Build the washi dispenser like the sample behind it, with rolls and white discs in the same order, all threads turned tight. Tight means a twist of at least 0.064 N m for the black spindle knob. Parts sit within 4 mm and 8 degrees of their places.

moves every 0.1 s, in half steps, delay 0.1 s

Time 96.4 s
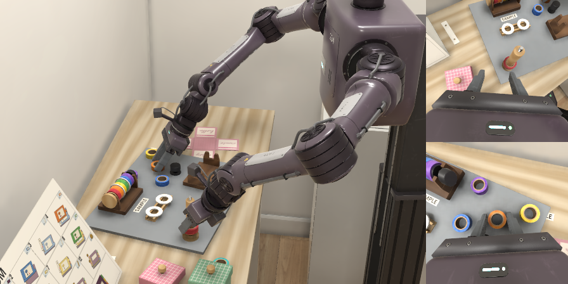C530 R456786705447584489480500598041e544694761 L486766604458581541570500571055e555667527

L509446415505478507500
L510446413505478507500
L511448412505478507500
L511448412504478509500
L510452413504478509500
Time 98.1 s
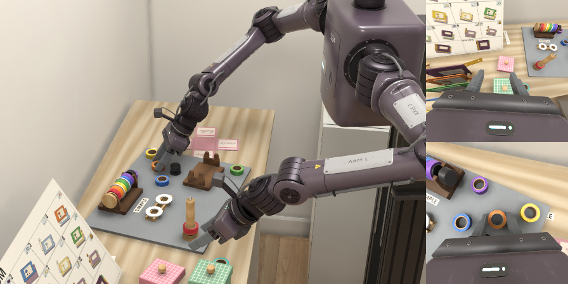C530 R457786705447584489480500598041e544694761 L491741560435571527538501592058e603664519

hold
R503484495
R505468487
R511450465500498500500
R520440443500494500500
R525438425499490502500
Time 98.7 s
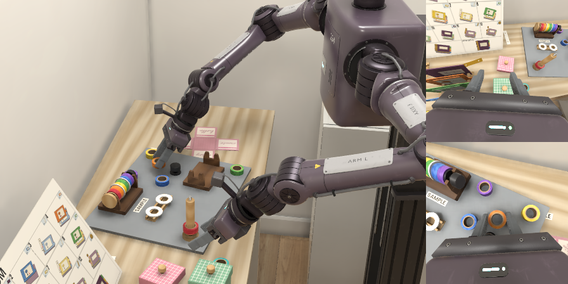C530 R458781701447584489480500598041e543692761 L491741560435571527538501592058e603664519

R530444414500486500500
R531448408500484500500
R529450407500482500500
R532456406500482500500
R532456406500482500500
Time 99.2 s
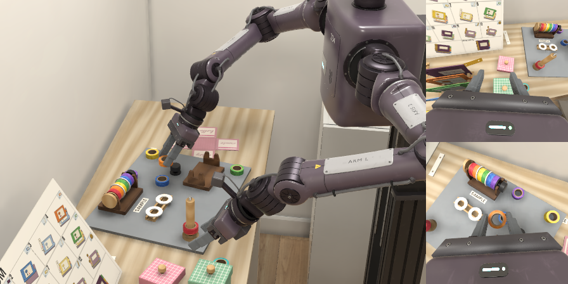C530 R465765677449584482467500594041e538693757 L491741560435571527538501592058e603664519

R533458404500482500500
R533460404500480500500
R534464403500480500500
R534466403498480499500
R535470401498480499500
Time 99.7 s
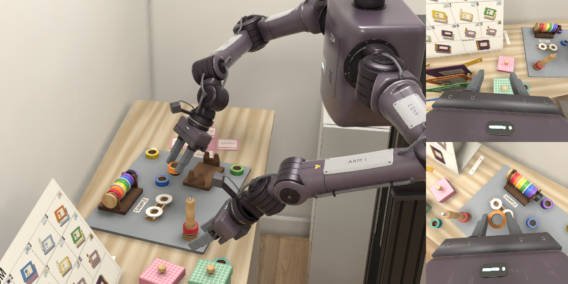C530 R474755651452584473450500587041e527695743 L491741560435571527538501592058e603664519

R534476403500480500500
R534490407500480500500
R531502417500484500500
R521510446500490500500
R512512472
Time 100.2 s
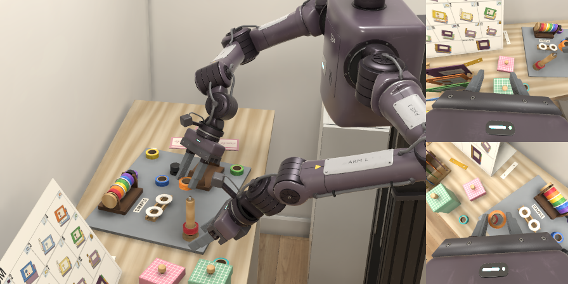C530 R482751624458584465436500577041e520697724 L491742560435571527538501592058e603664519

R506508492
hold
hold
hold
hold
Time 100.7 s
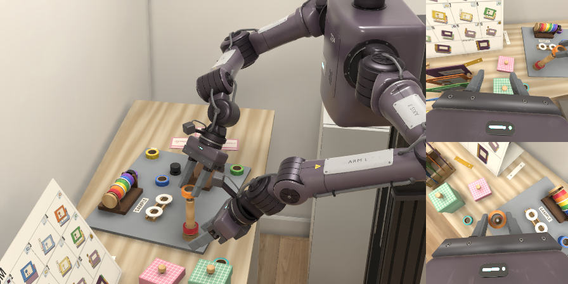C530 R483752620459584464434500575041e519698721 L491741560435571527538501592058e603664519

hold
hold
R502500505
hold
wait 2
R504504502
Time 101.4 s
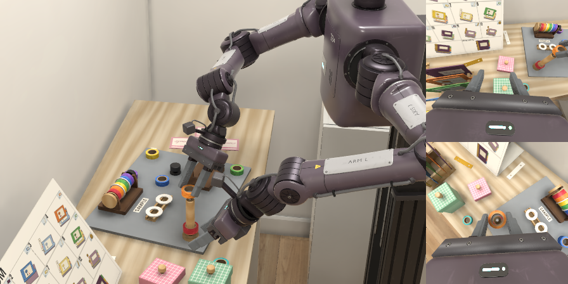C530 R483753621459584464434500575041e519698722 L491741560435571527538501592058e603664519

R504514502
R503526504
R503536504
R504554502
R504568502
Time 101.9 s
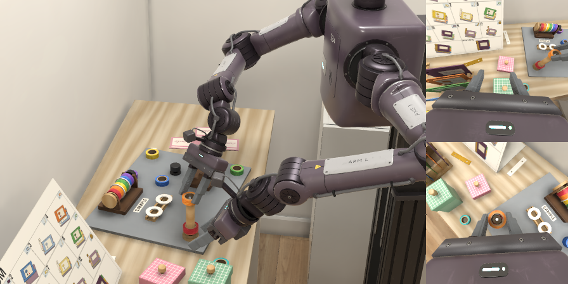C530 R484762621459584465434500576041e521700723 L491741560435571527538501592058e603664519

R504572502
R503568504
R502548501
R502526501499498502515
R504510502
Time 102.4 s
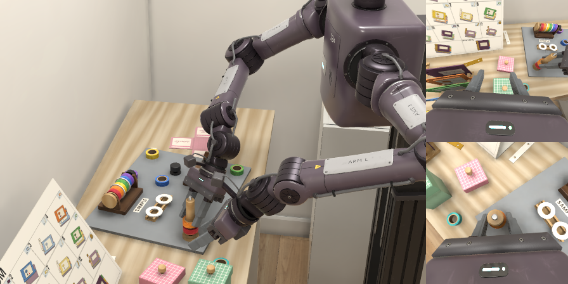C530 R484777621459584464434500575041e523703722 L491741560435571527538501592058e603664519

R503502504500500500500
hold
hold
hold
R510490512500500500506
R519482525
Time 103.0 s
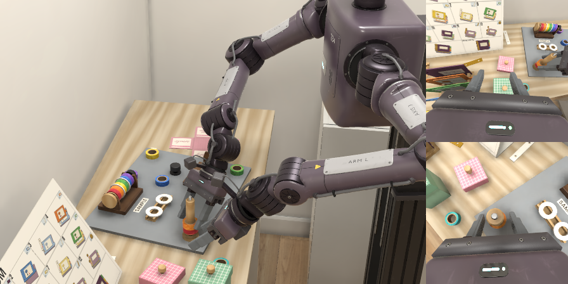C530 R484778621459584464434500575056e523704722 L491741560435571527538501592058e603664519

R522478549500498500500
R517478569500496500500
R488486572500492500500
R455498567500488500500
R429508551498486499500
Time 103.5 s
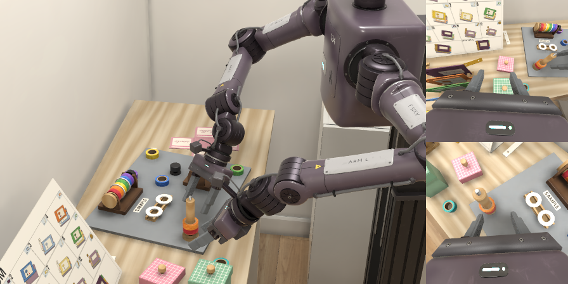C530 R486773634460584463432500573062e526700736 L491741560435571527538501592058e603664519

R415516535498488499500
R411522525500488500500
R418524519500488500500
R439520514500492500500
R464512509
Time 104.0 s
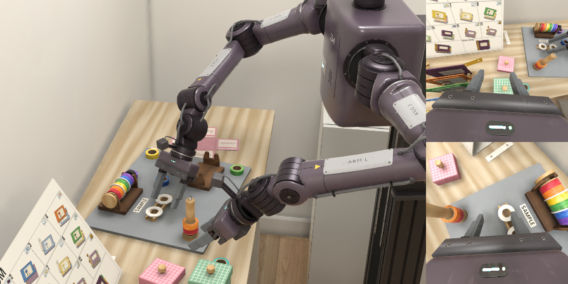C530 R464778643466584458423501564062e523695736 L490742560435571527538500592058e603664519

R487506504499498502500
hold
R501498503
hold
R502500501
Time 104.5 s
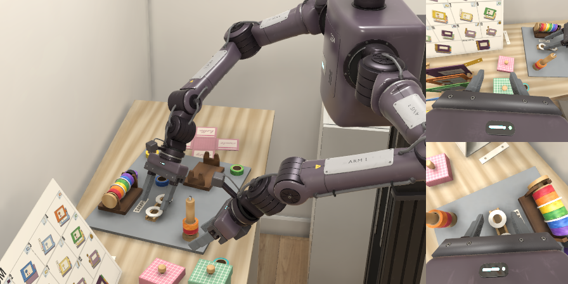C530 R459780644466584457422500562062e522695734 L491741560435571527538501592058e603664519

R502506501
R504512502
R504520502
R503526504
R501522503
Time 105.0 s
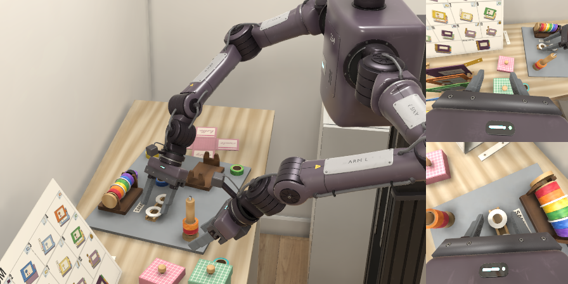C530 R459784644466584457422500562062e522697733 L491741560435571527538501592058e603664519

R502514501
R502506501
hold
hold
R501498503500500500483
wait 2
